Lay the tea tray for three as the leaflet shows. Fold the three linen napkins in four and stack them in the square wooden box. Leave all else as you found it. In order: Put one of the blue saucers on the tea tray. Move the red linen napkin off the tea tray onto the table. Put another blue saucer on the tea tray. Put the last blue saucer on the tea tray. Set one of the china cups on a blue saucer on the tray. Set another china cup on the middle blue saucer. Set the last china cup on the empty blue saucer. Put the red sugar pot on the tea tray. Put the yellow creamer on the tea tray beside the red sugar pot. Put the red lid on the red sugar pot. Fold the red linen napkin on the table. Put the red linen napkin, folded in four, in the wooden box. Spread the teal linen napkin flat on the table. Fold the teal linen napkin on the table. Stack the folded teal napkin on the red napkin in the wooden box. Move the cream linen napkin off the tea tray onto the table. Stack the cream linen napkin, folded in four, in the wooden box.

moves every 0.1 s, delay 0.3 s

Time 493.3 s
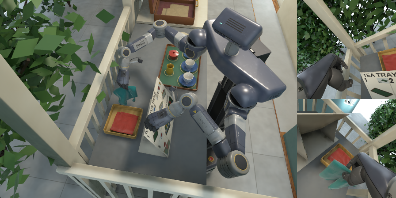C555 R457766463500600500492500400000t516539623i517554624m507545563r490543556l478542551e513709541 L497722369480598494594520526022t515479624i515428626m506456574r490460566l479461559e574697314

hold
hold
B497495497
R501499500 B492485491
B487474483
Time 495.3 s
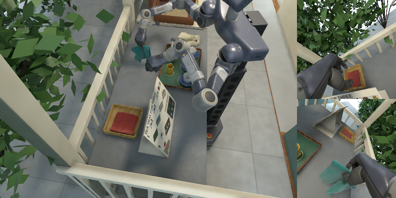C555 R483766563500600499467499406000t516539623i517554624m507545563r490543556l478542551e557709623 L498722462480598499598520501022t515479624i515428626m506456574r490460566l479461559e558698389

B493461477
B492452472
B490446468
B490443466
B489442466
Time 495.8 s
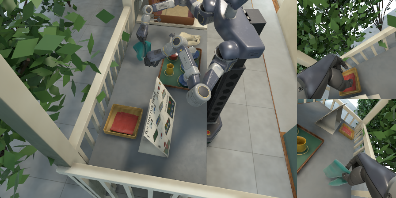C555 R488766584500600500461500408000t516539623i517554624m507545563r490543556l478542551e568709644 L496722482480598501598520495022t515479624i515428626m506456574r490460566l479461559e551697411

B490443466
B490446468
B491452471
B493460476
B495470481
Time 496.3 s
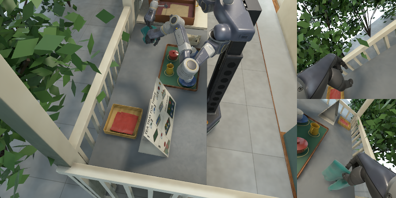C555 R505766636500600500449500414000t516539623i517554624m507545563r490543556l478542551e590709681 L499722534480598503596520482022t515479624i515428626m506456574r490460566l479461559e543697451

B497480488
hold
hold
hold
hold
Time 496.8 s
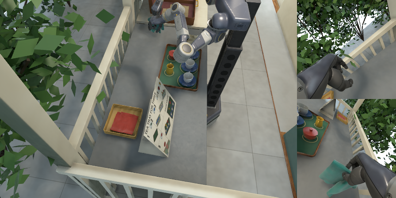C555 R514766658500600499444499417000t516539623i517554624m507545563r490543556l478542551e601709697 L502722557480598504595520476022t515479624i515428626m506456574r490460566l479461559e542697470

hold
hold
hold
hold
hold
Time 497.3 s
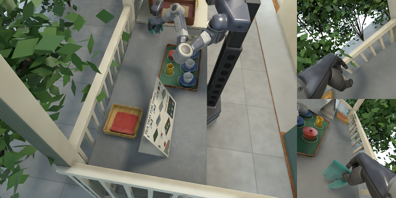C555 R514766657500600500444500417000t516539623i517554624m507545563r490543556l478542551e601709696 L502722555480598505595520476022t515479624i515428626m506456574r490460566l479461559e541697470

hold
hold
hold
hold
hold
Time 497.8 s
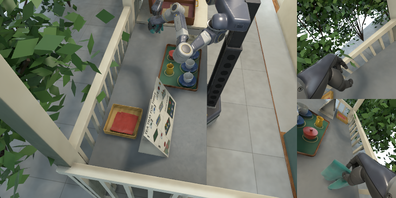C555 R514766657500600500444500417000t516539623i517554624m507545563r490543556l478542551e601709696 L502722555480598505595520476022t515479624i515428626m506456574r490460566l479461559e541697470

hold
hold
hold
hold
hold
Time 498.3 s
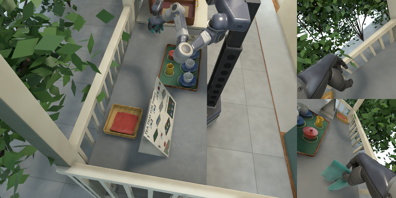C555 R514766657500600500444500417000t516539623i517554624m507545563r490543556l478542551e601709696 L502722555480598505595520476022t515479624i515428626m506456574r490460566l479461559e541697470

hold
hold
hold
hold
hold
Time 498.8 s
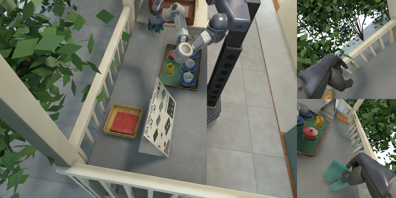C555 R514766657500600500444500417000t516539623i517554624m507545563r490543556l478542551e601709696 L502722555480598505595520476022t515479624i515428626m506456574r490460566l479461559e541697470

hold
hold
hold
hold
hold
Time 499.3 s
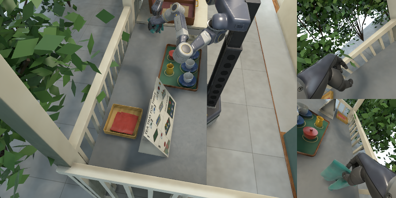C555 R514766657500600500444500417000t516539623i517554624m507545563r490543556l478542551e601709696 L502722555480598505595520476022t515479624i515428626m506456574r490460566l479461559e541697470

hold
hold
hold
hold
hold
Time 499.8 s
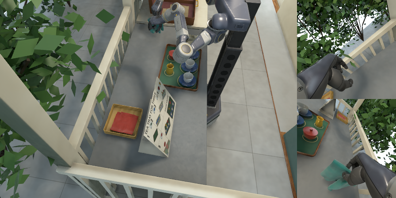C555 R514766657500600500444500417000t516539623i517554624m507545563r490543556l478542551e601709696 L502722555480598505595520476022t515479624i515428626m506456574r490460566l479461559e541697470

hold
R500499495 L501501498500501500500
R498499490500499500500 L501504495500502500500
R495499482500497500500 L501507492500503500500
R493499475500496500500 L501510489500504499500
R491500471500496500500e479499494 L501511488500505499500
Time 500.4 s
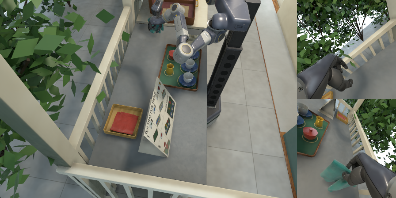C555 R513766654500600500445500417000t516539623i517554624m507545563r490543556l478542551e600709696 L502723554480598505594520474022t515479624i515428626m506456574r490460566l479461559e542698469

R491500470500496500500e477496493 L501512487500505500500
R491499470500496500500 L501512487500505500500
R491499469500496501500 L502512487500505499500
R491499469500496501500 L502513488500505499500
R491499470500495500500e475498488 L501513488500505500500
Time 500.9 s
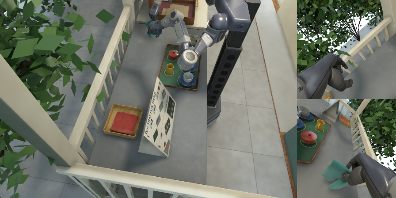C555 R508766640500600500451500413000t516539623i517554624m507545563r490543556l478542551e589709693 L502729549482598506592519466022t515479624i515428626m506456574r490460566l479461559e550706461

R490499470500495500500e475496487 L501512487499505500500
R490499469500496501500 L501512487499505499500
R491500470500496500500 L501512488500505499500e517509492
R491500470500496500500 L501512488500505499500
R491499470500496501500 L501512488500505500500
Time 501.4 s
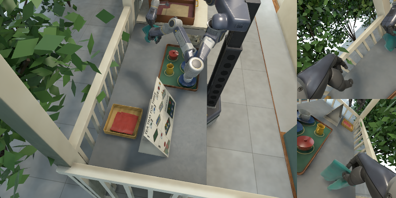C555 R501766622500600500459500409000t516539623i517554624m507545563r490543556l478542551e576708687 L502737541484599507588517456022t515479624i515428626m506456574r490460566l479461559e560714456

R491499470500496501500e477498481 L501512488500505500500
R491499470500496500500 L501512488500505499500
R491499470500495500500 L501512487500505499500
R491500470500495500500 L501513488500505499500
R491500470500496501500e480502476 L501512489499505500500
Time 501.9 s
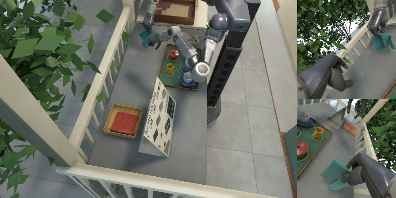C555 R495766607500600500466500406000t516539623i517554624m507545563r490543556l478542551e564708677 L502743535486599508584516449022t515479624i515428626m506456574r490460566l479461559e569719452

R491499470500496501500e482500476 L501512488499505500500
R491499471499496500500e482501474 L501512488500505500500
R492499472499496500500e483500474 L501512489500505499500
R493499475500496501500 L501510490500505499500
R495499482500497501500 L501507493
